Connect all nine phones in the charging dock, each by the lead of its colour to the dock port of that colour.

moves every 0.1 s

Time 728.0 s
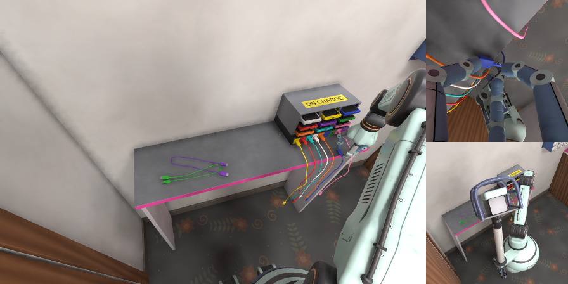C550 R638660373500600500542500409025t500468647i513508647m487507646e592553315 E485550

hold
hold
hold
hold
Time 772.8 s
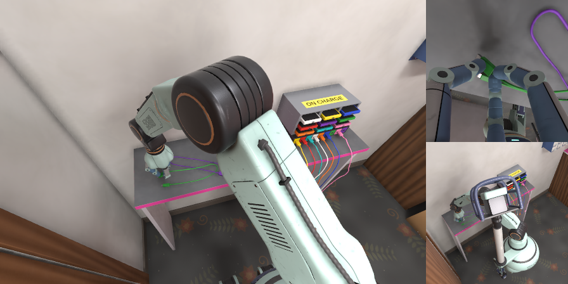C550 R452659346500600500600500509008t500475648i506500644m495500643e501542301 E485550

Ri495501498m505501498
Rt500514497i496501499m503501499
Rt500516495i493499497m506499497
Rt500514494i490496494m508496495
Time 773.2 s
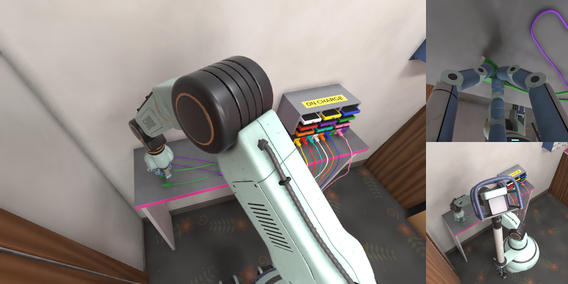C550 R452659346500600500600500509003t500488646i506505645m495505645e501542301 E485550

Rt500508494i488493492m511492492
Rt500500496i490491492m510490492
Rt500494498i491489492m509488492
Rt500490500i491489492m509489492
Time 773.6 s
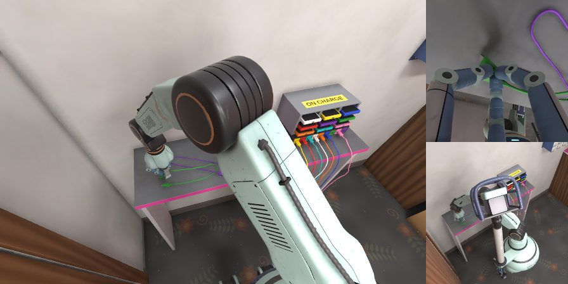C550 R452659346500600500600500509003t500484644i506501644m494501644e501542301 E485550

hold
hold
hold
hold
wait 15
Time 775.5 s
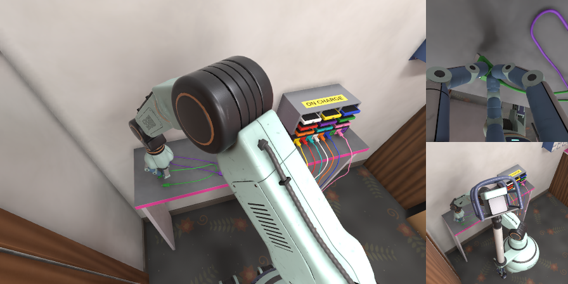C550 R452659346500600500600500509007t500478644i506497643m494497643e501542301 E485550

R504488503
R510475506501500500500
R518467510
R524465513502500500500
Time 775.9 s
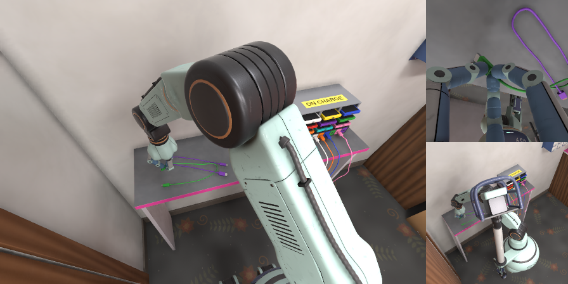C550 R458648350500600502600500509007t500478644i506497643m494497643e506537299 E485550

R527464515503500501500
R528464514503500501500
R530464513503500500500
R530464513503500500500
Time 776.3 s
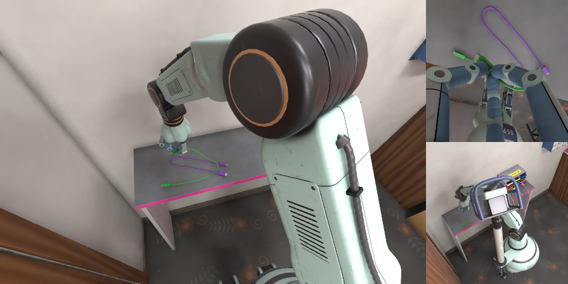C550 R471632356498600507600501509007t500478644i506497643m494497643e517528294 E485550

R530466512503500500500
R530465512504500500500
R529465512504500500500
R530464511504500500500
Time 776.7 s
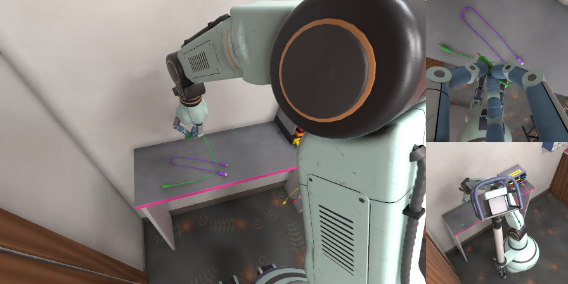C550 R484617361497599512600502509007t500478644i506497643m494497643e527521288 E485550

R529464511504500500500
R528464511503500500500
R528464512503500501500
R528463512504500501500
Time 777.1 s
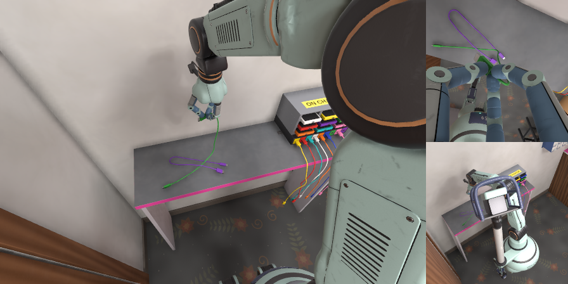C550 R497600366496598518600503509007t500478644i506497643m494497643e535516281 E485550

R528462511504500500500
R527462511504500500500
R526462511504500500500
R526461511504501500500
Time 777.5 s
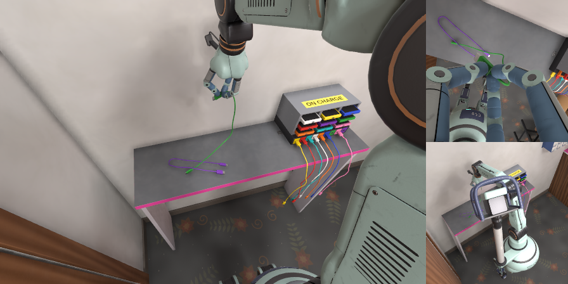C550 R508583371495597524600503509007t500478644i506497643m494497643e540513276 E485550

R525461510503501500500
R524460510503500500500
R523460510503500501500
R521459509503500501500
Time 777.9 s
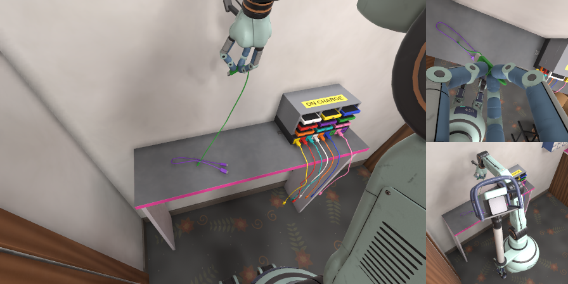C550 R519566375494596528600504509007t500478644i506497643m494497643e542512274 E485550

R517456507502500500500
R512455505
R506460503501500500500
R502466502
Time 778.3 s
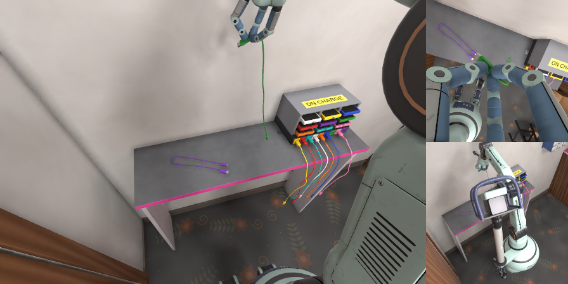C550 R524547377493595530599504509007t500478644i506497643m494497643e543513276 E485550

R500480501
hold
hold
hold
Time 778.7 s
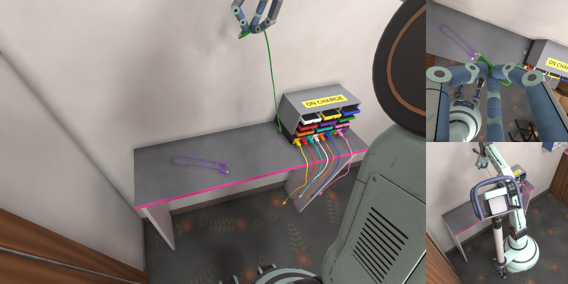C550 R523544377494595530599504509007t500478644i506497643m494497643e542514278 E485550

hold
hold
hold
hold
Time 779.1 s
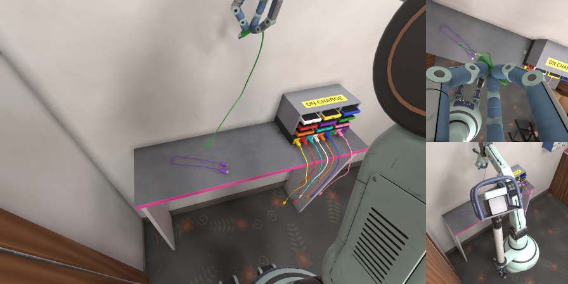C550 R523544377494595530600504509007t500478644i506497643m494497643e542514278 E485550

hold
hold
hold
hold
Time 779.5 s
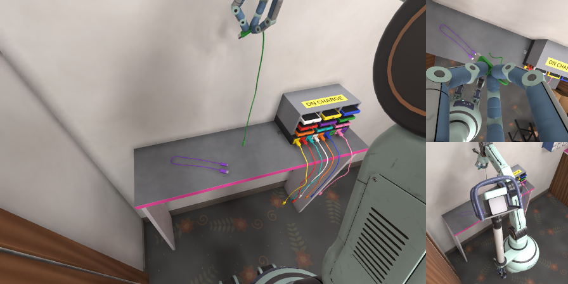C550 R523544377494595530600504509007t500478644i506497643m494497643e542514278 E485550

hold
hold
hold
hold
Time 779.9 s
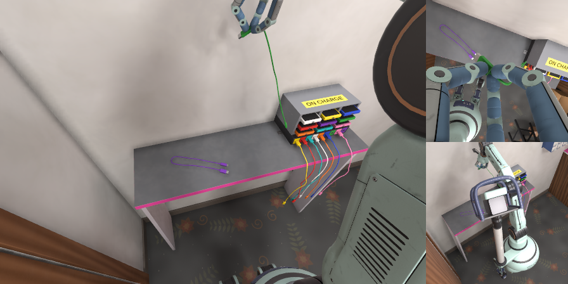C550 R523544377494595530600504509007t500478644i506497643m494497643e542514278 E485550

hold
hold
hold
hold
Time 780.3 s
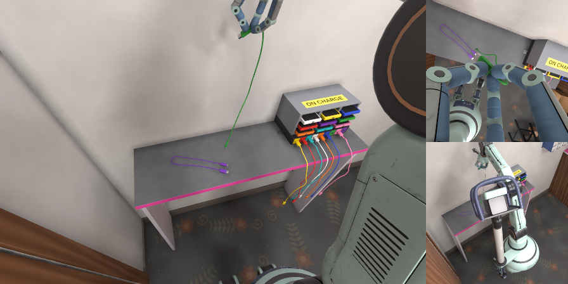C550 R523544377494595530600504509007t500478644i506497643m494497643e542514278 E485550

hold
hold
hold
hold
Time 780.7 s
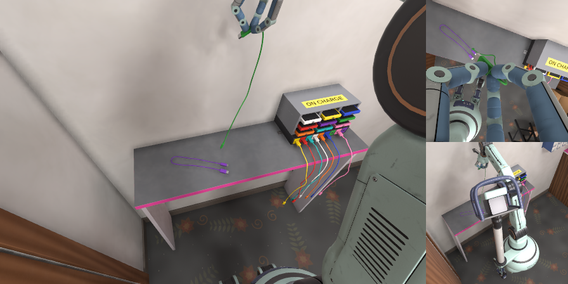C550 R523544377494595530600504509007t500478644i506497643m494497643e542514278 E485550

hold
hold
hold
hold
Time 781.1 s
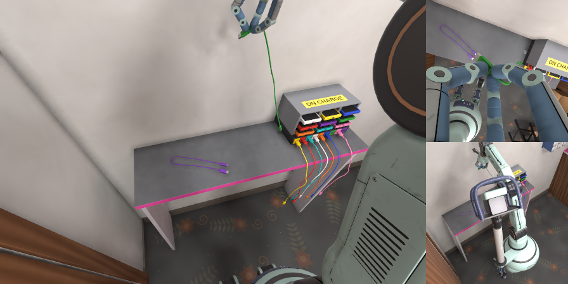C550 R523544377494595530600504509007t500478644i506497643m494497643e542514278 E485550

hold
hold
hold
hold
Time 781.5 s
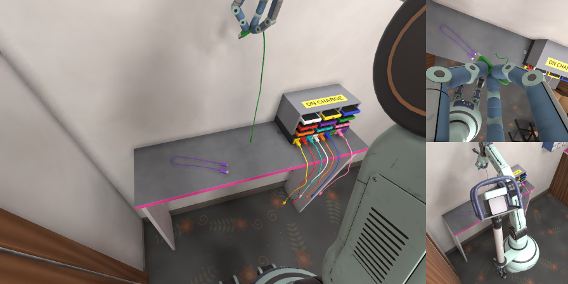C550 R523544377494595530600504509007t500478644i506497643m494497643e542514278 E485550

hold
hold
R510497502500501500500
R521495505499502501500
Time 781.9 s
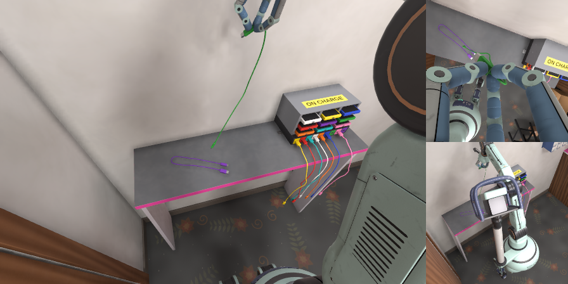C550 R527543378494595530600504508007t500478644i506497643m494497643e543514279 E485550

R535499506499504502500
R546504505499505502500
R555504499499506503500
R559503492498507504500
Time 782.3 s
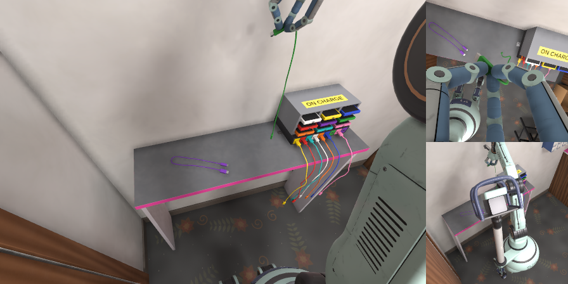C550 R547544378492595529600509500007t500478644i506497643m494497643e547514280 E485550

R560501488498508504500
R559500487498509504500
R559500485498510504500
R560500485499510504500
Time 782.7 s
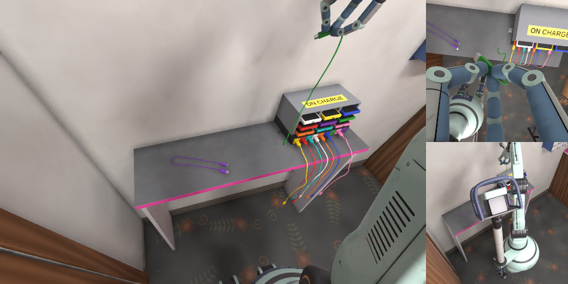C550 R573544373489595528598516486007t500478644i506497643m494497643e553514278 E485550

R559500484499509505500
R560500484499510505500
R559501485499511505500
R560502485499511505500
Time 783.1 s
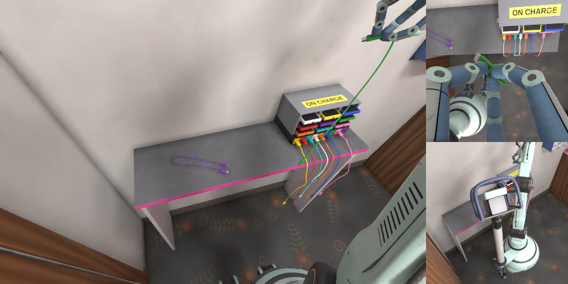C550 R599544366485595529593524472007t500478644i506497643m494497643e562515280 E485550

R559504486499511505500
R559506487500511506500
R559508489500511506500
R559512490500511506500
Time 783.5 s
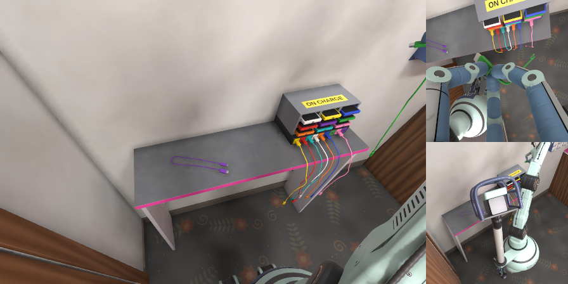C550 R625547361481593531584532457007t500478644i506497643m494497643e577521285 E485550

R556520493501511505500
R551529495501511505500
R539541496501511506500
R528552497502512506500
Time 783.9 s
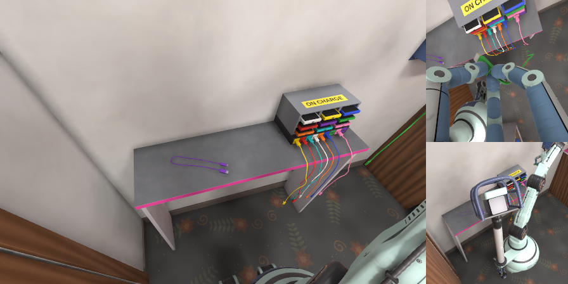C550 R645562359478590536572540444007t500478644i506497643m494497643e591528287 E485550

R515557498502512505500
R506558498502511505500
R501559499503511505500
R499560500503511504500
